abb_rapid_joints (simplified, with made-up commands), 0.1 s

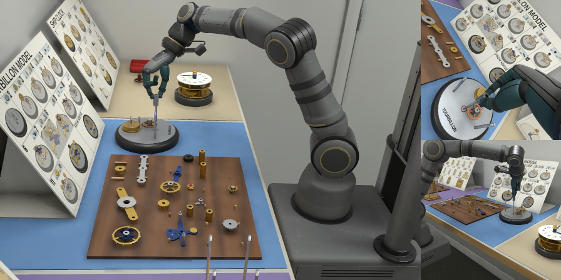R joints 12 24 -40 81 53 76 -79, 472 -221 981, -3 8 -100, 93 37 0, 1, tips 13 30 105, 13 50 105, 6 37 57. Torso joints 435. Base. Camera 426 936 1477, -8 -88 -47, -100 6 6
MoveAbsJ [12.0,24.0,-39.5,80.5,53.1,76.4,-79.0], v10, fine, tool0;
g_MoveTo 0.5;
Set_thumb [13.0,30.0,104.9];
Set_index [13.3,49.7,105.3];
Set_middle [5.7,36.7,56.5];
Set_torso [434.8];
Set_base [0.0,0.0,0.0];

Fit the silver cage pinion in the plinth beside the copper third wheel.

MoveAbsJ [11.9,24.0,-39.5,81.0,53.1,76.0,-79.4], v20, fine, tool0;
g_MoveTo 0.3;
Set_thumb [13.7,35.3,103.5];
Set_index [14.1,44.8,103.8];
Set_middle [5.7,36.6,56.6];
Set_base [0.1,0.0,0.0];
